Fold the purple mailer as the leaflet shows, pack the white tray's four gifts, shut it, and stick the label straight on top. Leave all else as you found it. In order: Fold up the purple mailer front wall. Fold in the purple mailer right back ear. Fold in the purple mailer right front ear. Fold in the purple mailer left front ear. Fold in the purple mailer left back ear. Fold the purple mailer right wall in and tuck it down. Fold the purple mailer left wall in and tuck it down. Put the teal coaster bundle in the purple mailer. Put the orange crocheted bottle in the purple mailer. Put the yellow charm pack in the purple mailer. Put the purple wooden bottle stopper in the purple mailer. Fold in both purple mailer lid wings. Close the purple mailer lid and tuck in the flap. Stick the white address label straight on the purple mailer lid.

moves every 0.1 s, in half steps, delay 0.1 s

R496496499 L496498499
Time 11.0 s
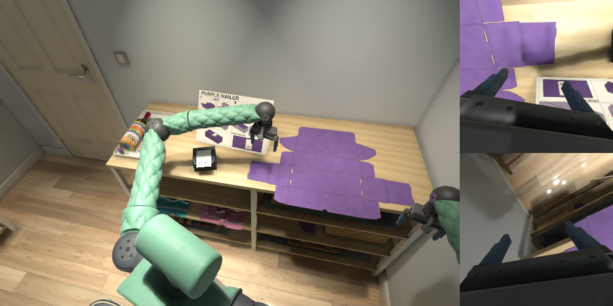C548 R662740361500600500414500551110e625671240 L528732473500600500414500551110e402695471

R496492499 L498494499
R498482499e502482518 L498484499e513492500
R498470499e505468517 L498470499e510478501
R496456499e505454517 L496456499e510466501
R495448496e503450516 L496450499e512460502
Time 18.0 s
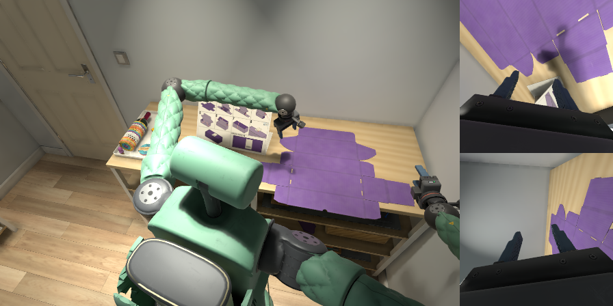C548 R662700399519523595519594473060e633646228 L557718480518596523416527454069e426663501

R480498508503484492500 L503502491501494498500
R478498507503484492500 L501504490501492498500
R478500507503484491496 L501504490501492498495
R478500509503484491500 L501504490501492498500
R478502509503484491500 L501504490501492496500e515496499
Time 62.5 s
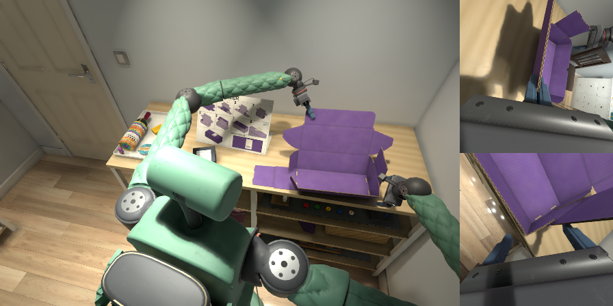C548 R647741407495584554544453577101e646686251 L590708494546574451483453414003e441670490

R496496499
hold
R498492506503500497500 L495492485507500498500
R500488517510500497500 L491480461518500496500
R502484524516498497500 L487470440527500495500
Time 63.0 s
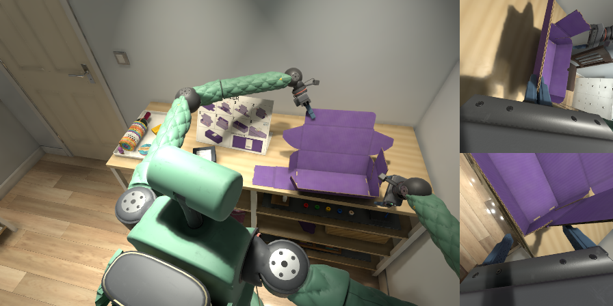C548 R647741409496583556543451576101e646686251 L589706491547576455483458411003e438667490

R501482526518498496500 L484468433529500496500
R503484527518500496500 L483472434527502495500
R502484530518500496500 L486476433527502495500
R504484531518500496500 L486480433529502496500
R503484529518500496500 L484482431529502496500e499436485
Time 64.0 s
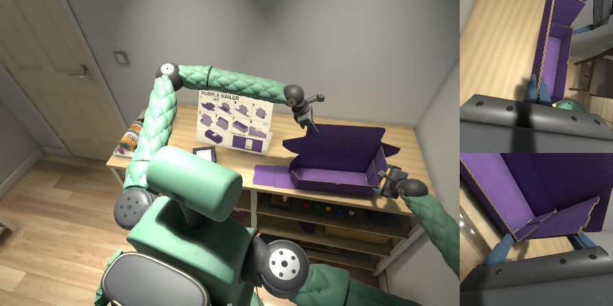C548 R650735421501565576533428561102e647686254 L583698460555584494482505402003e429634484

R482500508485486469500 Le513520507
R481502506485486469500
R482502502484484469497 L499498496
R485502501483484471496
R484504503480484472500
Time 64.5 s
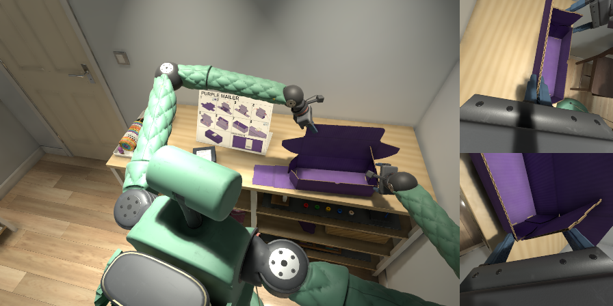C548 R647735423511573567506432573095e650684260 L583698460554584494481505402003e429634484

R485508501480482474500
R485510501478482473500
R487510502477482475500
R487510500477482475497
R487510500476484477500
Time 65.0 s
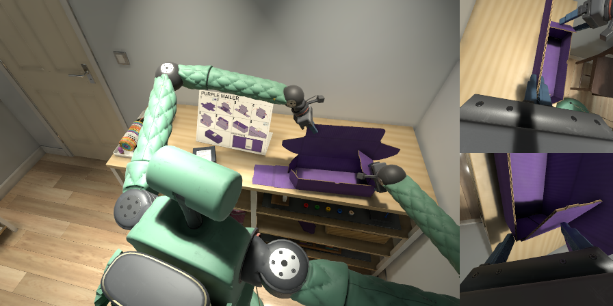C548 R644738423520581555481448583092e653683268 L583698460554584494481505402003e429635484

R490510499476484477500
R490512499477482475497e513488547 Le511516504
R491516495480482472500
R494520494485482471496
R495528490489482473500
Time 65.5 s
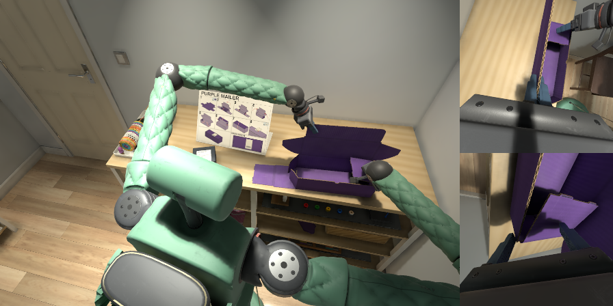C548 R643742423532583545458470586085e655681276 L583698460554584493480505402003e429635484

R498532487489480471494
R500532487492480469500 L497498497500500500500
R503530486490478475478
R507524486486474485500 L496496499
R510516491486468493492
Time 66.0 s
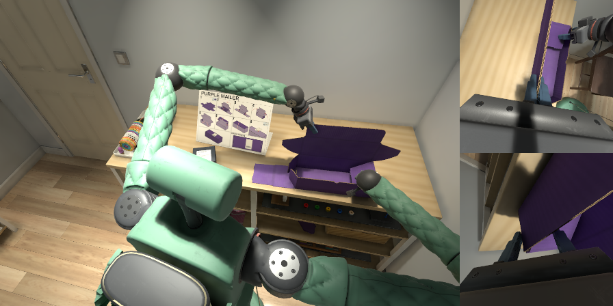C548 R644750420541579545437489577058e655683276 L583698460554584493480505402003e429635484

R509510499488466498500
R502502505492466499500 L498498499500500500500
R501498509494466498500
R500498511494464498494 L496496499
R500498513494464498500
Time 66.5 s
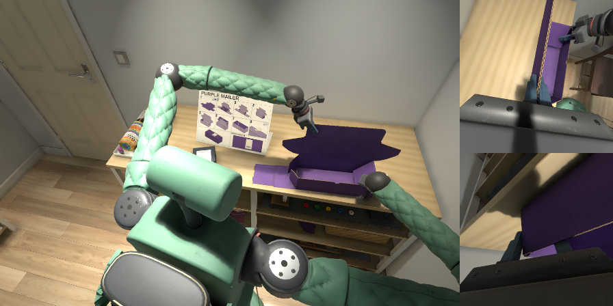C548 R645752421529583549416496555050e654683272 L583698460554584493481505402003e429635484

R500500513496464499500
R500500513498462499500
R498500512496460499494
R499500510497462497495
R497500509499470497500
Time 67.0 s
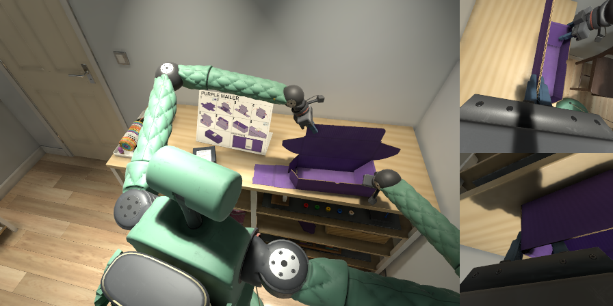C548 R646752424513585552403499526044e654683272 L583698460554584494481505402003e429635484

R499498504501484498500
hold
hold
R496496499500500500500
hold
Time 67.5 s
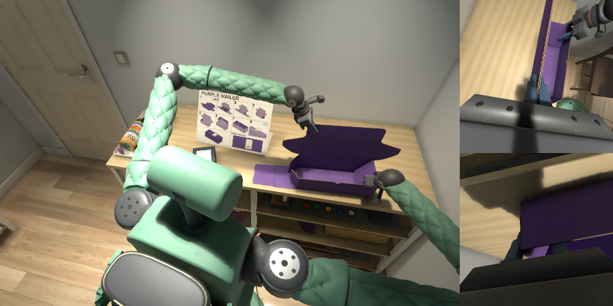C548 R646752425510585552402500519044e654683272 L583698460554584494481505402003e429635484

R498496499
R499498502496500499500
R505508510480502497500
R512520521459504496503
R513524530449504495500
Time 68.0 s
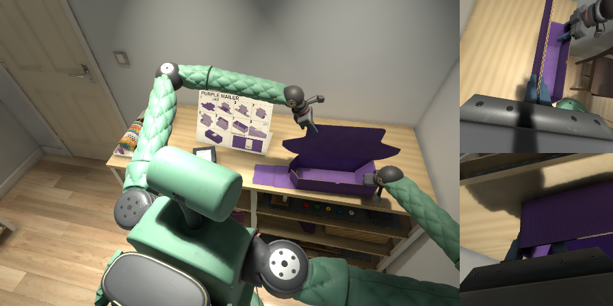C548 R647754427511591540402504519045e656682282 L583698460554584494481505402003e429635484

R515524531446502496503
R514522526447502494500
R515516522449504495484e505478642
R512508513466504494500
R511500504486502497460
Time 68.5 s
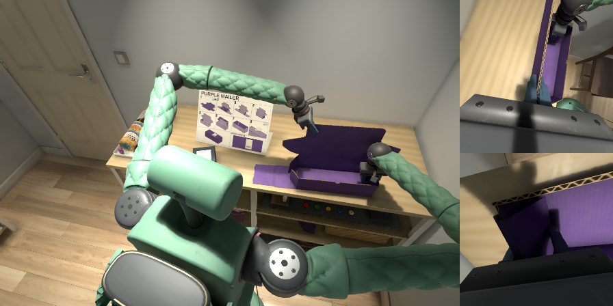C548 R651760434515599498403515518040e659677311 L584698460554584494481505402003e429635483

R513500494498500499460
R511502493499500496500 L498494495500502500500
L499494497
R503508497
R503514499
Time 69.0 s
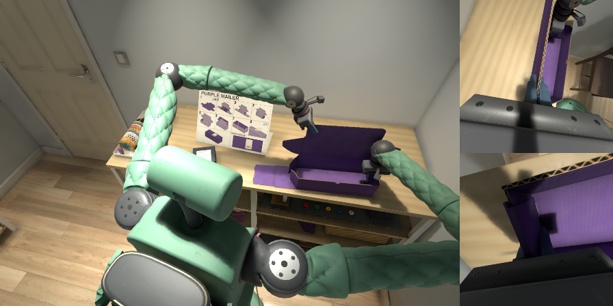C548 R653760433509600499402509518015e659678310 L583699460554584494481505402003e429635484

R503518497
R503518497
R506520496
hold
hold
R506522496496502482507
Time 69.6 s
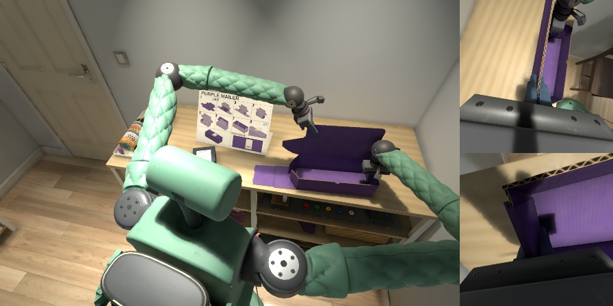C548 R652760434508600499402508517014e659678311 L583699460554584494482505402003e430635484

R506526496
R506532496496500482507
R504532495498500489507
R504534495
R502534494499502491507
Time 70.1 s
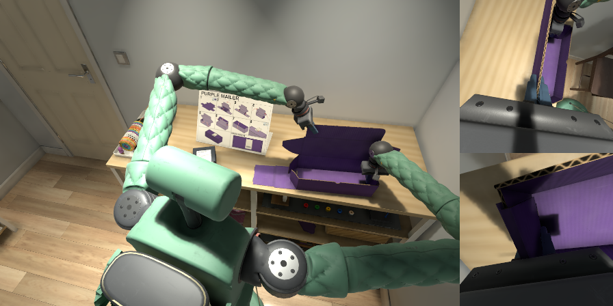C548 R653762434512599498402512517018e659678312 L583699460554584494482505402003e430635483

R502532494
R502532494
hold
hold
R502514494498500493504 L496494499500502500504
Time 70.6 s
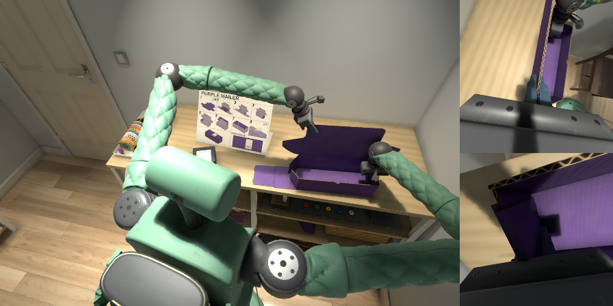C548 R653763434512599498402512518018e659678312 L583699460554584494482505402003e430635483

R502496494498500493510
R499484496500498500507
R494474498501496509500 L495494496500502500540
R489470500504498514495 L493494495500502500540
R489472502504500518500 L488490498500500500527
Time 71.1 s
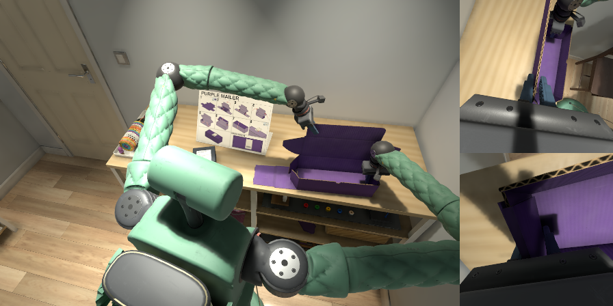C548 R653760434507600499402507516018e659678310 L584698460554584494481505402035e429635483

R491484501502500511493 L470458502500500500500
L446432504
R496496499500500500496 L420452497502500501500
R496498499 L402500489506498502497e432492501
L405548481507498505500e442502503
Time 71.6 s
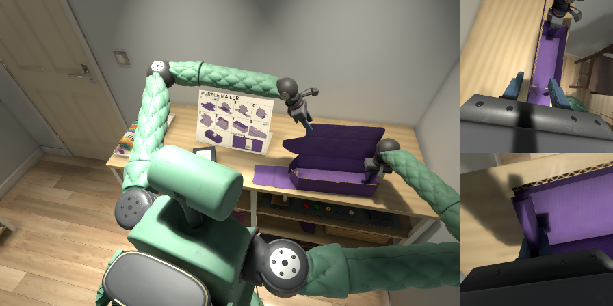C548 R652758434500600500401500517009e659678309 L571690460554584495481506402051e414630483

L413580477506498506500e456514505
R501498498500500500497 L418596475506498506500e463524508
L420594476507498505497e466522507
R498498499500500500497 L421594476507498505500e471526509
R496498499500500500497 L432596478505498504500e483534511
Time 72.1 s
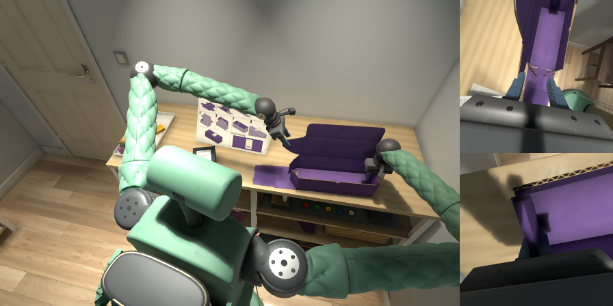C548 R652758434500600500401500517009e659678309 L549711454551586501483511402045e401633483

L457600483503498503500e509544516
L485604488503500503500e535552521
L515596495e556556522
L531590496502500501497e567562522
R498498499500500500497 L537586498e567564520
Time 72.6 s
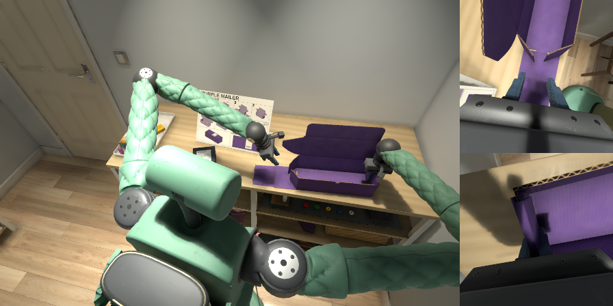C548 R652758434500600500401500517009e659678309 L545740451548587505484514402045e408645488

L532574499500500500500e559552514
L519548500
L506520500
L501504498
hold
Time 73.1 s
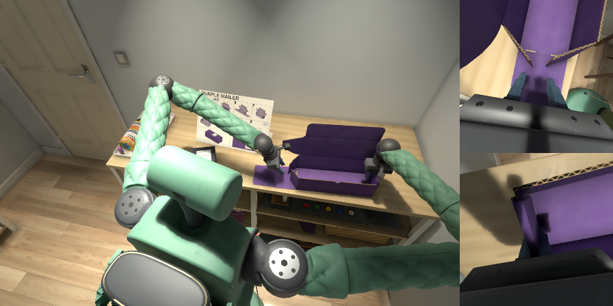C548 R652758434500600500401500517009e659678309 L550752451548588504484514402042e416652490

L498496499
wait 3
L498498499
hold
L498500499
hold
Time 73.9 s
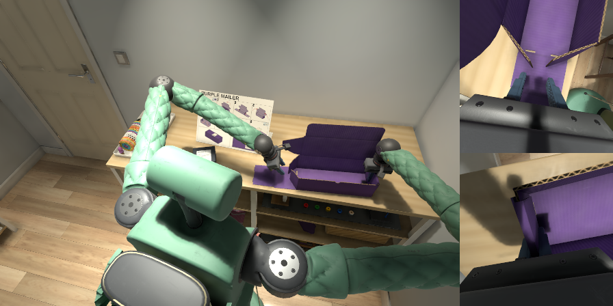C548 R652758434500600500401500517009e659678309 L551752451548587504484514402042e416652490

hold
hold
L529496491500500500494
L559496485500500500493e571506498
L574498484e584508496
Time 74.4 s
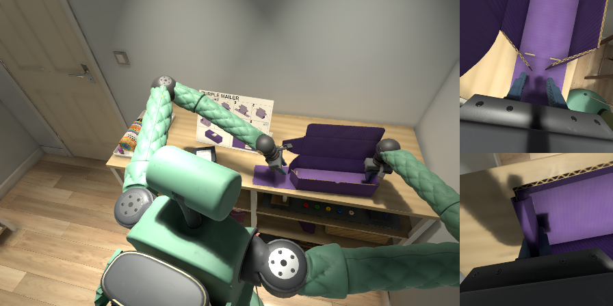C548 R652758434500600500401500517009e659679309 L557752450548588504483514402035e423653490

R499498497500500500504 L570498487500500500516e579512494
L566498487e575516493
L562496486501500498540e569512491
L557496489501500498533e563512491
L548496490501500498532e554514492
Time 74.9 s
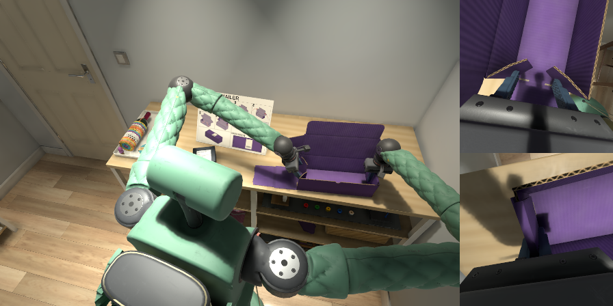C548 R652758434500600500401500517009e659678309 L574752447548588504484514402080e439654488

L533496491e540516495
R496498501500500500500 L517498495e527514497
L507498498e515510499
L497496501500500500493e506508500
L473496503e485508505
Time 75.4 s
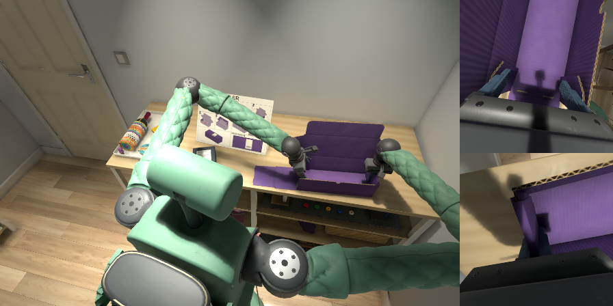C548 R652758434500600500401500516009e659678309 L579752446548588504484514402100e444654487

L446496508e458504511
L419498514501500498493e431500514
L399496515e414502514
L390488512499494497493e402502512
L397482504500484494500e406504509
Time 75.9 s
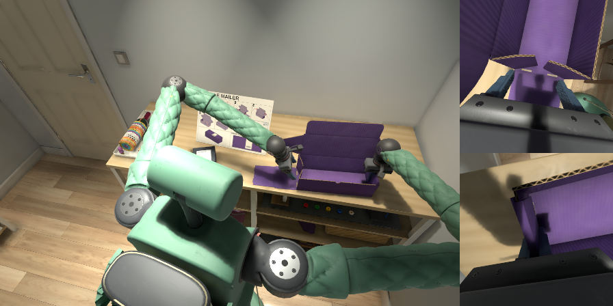C548 R652758434500600500401500517009e659678309 L559751449549587505485514402078e424653490

L422488485500468487493
L456496467502454482500
L479504458501448479493
L484504456502444477500e525590513
L483504458502444475493e542582508
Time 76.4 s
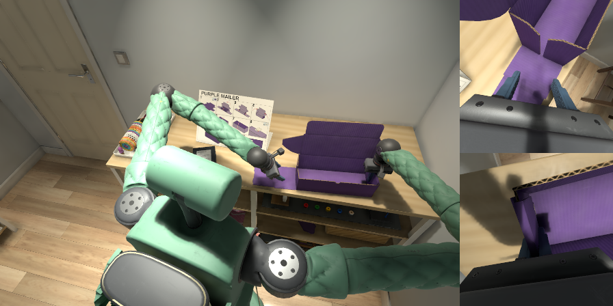C548 R652758434500600500401500516009e659678309 L547750442556578527526514404065e416668493

L482504455502444475500e556586503
L483504458502446477493e566584498
L481506457502446477500e575586493
L479508457502446475493e584586485
L479518458504448478500e593558484
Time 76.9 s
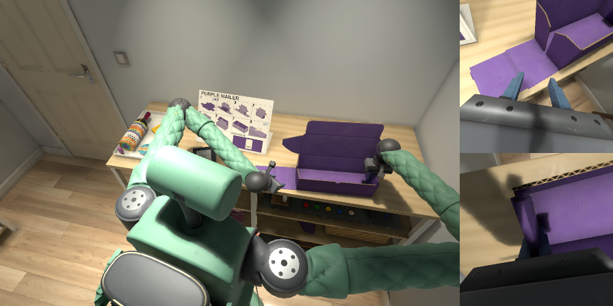C548 R652758434500600501401500516009e659678309 L542752431551566555571505429044e432689492

L484538469503464486493e589510483
L493548485503482492500e568470488
L495540496501492498493e539474493
L494520498
L496504501500500500493
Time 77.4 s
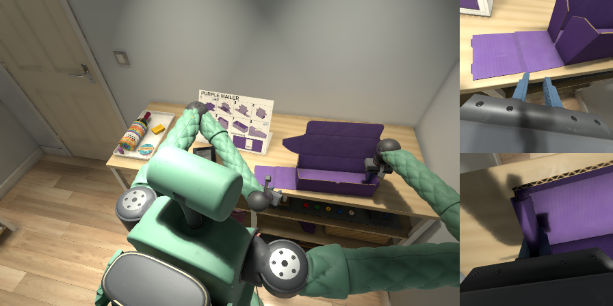C548 R652758434500600501401500516009e659678309 L540761427545562565582500443030e447688489

L498500499500500500500
L498498499500500500493
hold
L498496499500500500494
hold
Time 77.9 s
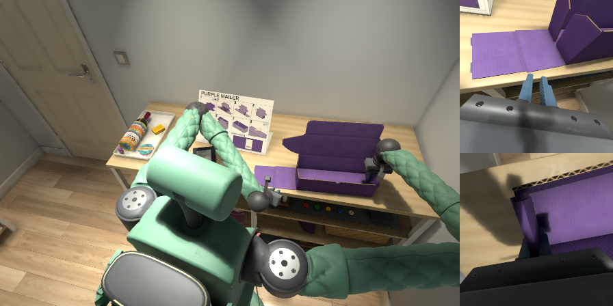C548 R652758434500600501401500517009e659678309 L540762427545562565582500443009e447688489

L498498499500500500497
hold
R499496497499500502500 L499500497500500500497
R499496497500500506500 L499508497
R501496498502500511500 L499510497500498500500
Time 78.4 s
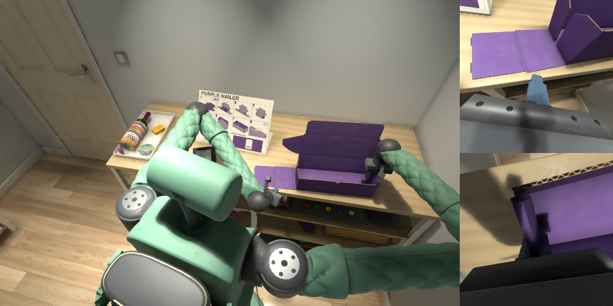C548 R652758434498600501401498516009e659679309 L540762427545562565582500443000e448689489

R501496498502500513500 L499506497
R501496498500500511500 L500500506
R498496499500500506500 L501498526
L502498541e467486509
L503498546e467480509
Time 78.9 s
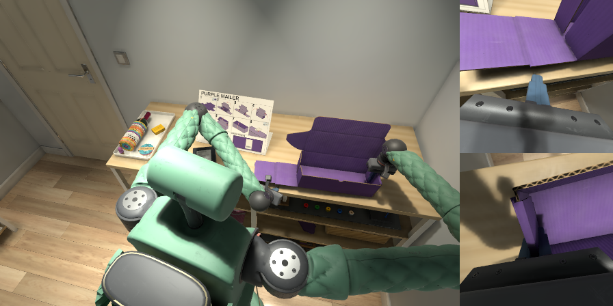C548 R653758434491600501402491516009e659679308 L541764432544562565583500444000e444689490

R496498499501500498500 L504494537
R494498498500500494500 L501488520
R494498498498500489500e500492519 L512488508
R494498500498498489500 L533494508
R494500500497498490500 L546490508
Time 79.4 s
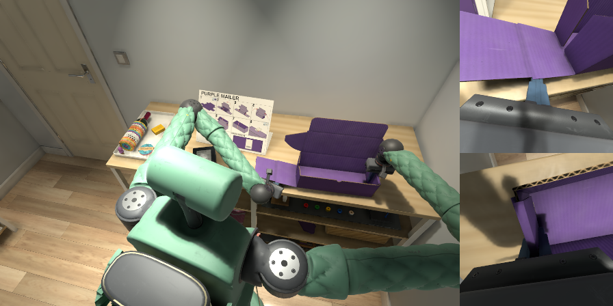C548 R652758434498600501402498518009e659678309 L545762438544562565583500444000e443686490

L540476506e527488497
R497500497499496497500 L532460501499498496510e521480495
L530452500499492491506
L527450501496486486509
L515458505494478481500e511504498
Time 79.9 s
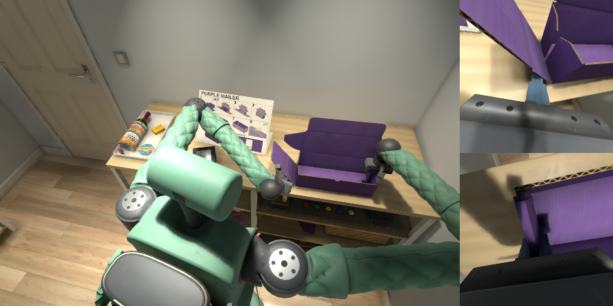C548 R652758434499600501402499518010e659678309 L554754439543561567586495449002e448683489

L504462508494474476510e511486498
L501462509494472475500e516466497
L502464507494472475505e521462495
L501466509492472476500e520460492
L502464507492474476506e515472493
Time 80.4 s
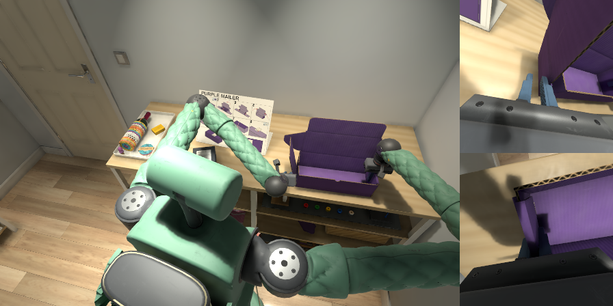C548 R652758434499600500402499518010e659677309 L556745441539557573592473472017e452675488

L504466508492476474500e505502498
L511464506491482471511e492522504
L518466504491492467500e480526508
L530470500489500466526e483526505
L542476500487504470500
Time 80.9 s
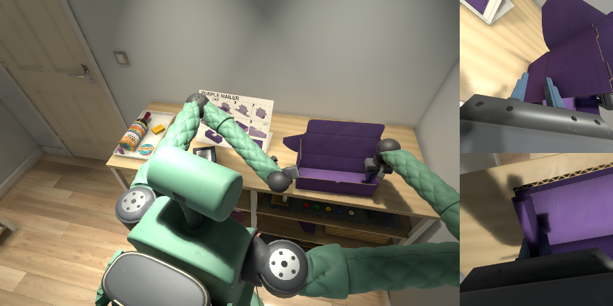C548 R652758434499600500401499517010e659678309 L560737443544553573584448487053e449677488

L551490501485510482522
L549510505480514495500
Re500504513 L542524508476518506500e483518505
L529534508475520517500e483510505
Re500504513 L519530507479518522497e492500504
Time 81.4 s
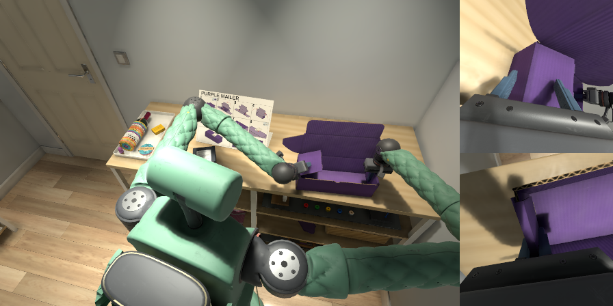C548 R652758434500600500401500517009e659677310 L571740444552564556582444487075e445682490

Re500506511 L511528506487510529500e517490495
L507530505494506536495e535482491
L505526504495504538500
L501524504495504537493
L494522504497504537500
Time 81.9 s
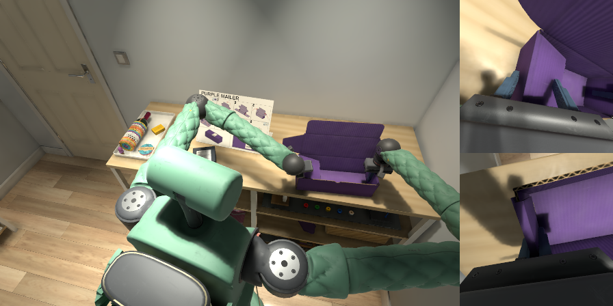C548 R652758434500600500401500517009e659677310 L574748446533581548594470485061e452677488

L492520506497502537493
L490518505497502537500
L492514504498502529496
L493508502498500516500e522498493
hold
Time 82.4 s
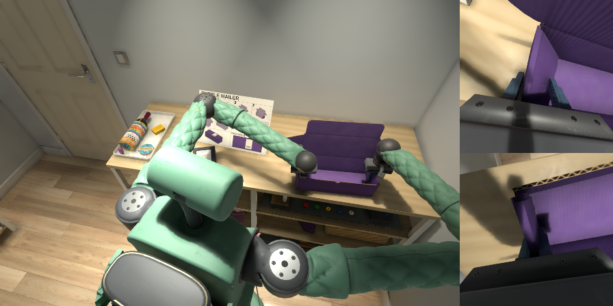C548 R652758434500600500401500517009e659677310 L572753447511588545599496484051e461674485

hold
hold
hold
L493506502492500512500
L487518506482500526497
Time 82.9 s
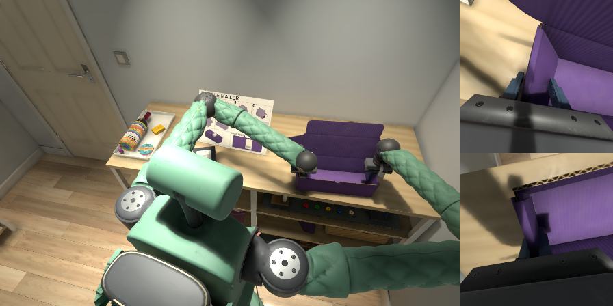C548 R652758434500600500401500517009e659677310 L572753447508590543599499484051e461674485

L484522509476500532500
L484522509477500530482
L483514507485500518500
L484508503495500509490
L482508504500500506490
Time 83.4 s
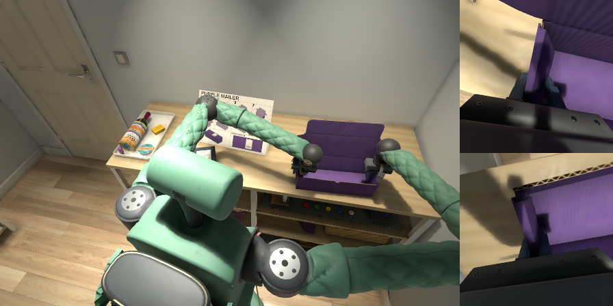C548 R652758434500600500401500517009e659677310 L569757449493595530598512483033e461677485

L482508504501500509490
L484510503501498509490
L487512502501498509490
L489520502501500509490
L490526503501500509490
